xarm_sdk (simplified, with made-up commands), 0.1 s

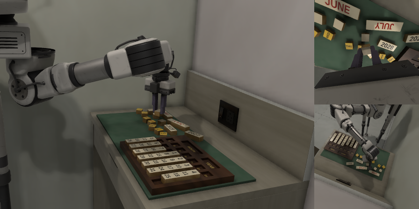R 689 107 77, 1 0 -100, 55 -83 1, 24. Camera 240 -971 437, 36 89 -28, 93 -36 5
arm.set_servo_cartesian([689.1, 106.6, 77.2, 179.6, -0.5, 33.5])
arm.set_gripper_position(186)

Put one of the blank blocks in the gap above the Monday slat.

arm.set_servo_cartesian([667.3, 48.1, 81.2, 179.9, -0.1, 23.0])
arm.set_gripper_position(118)
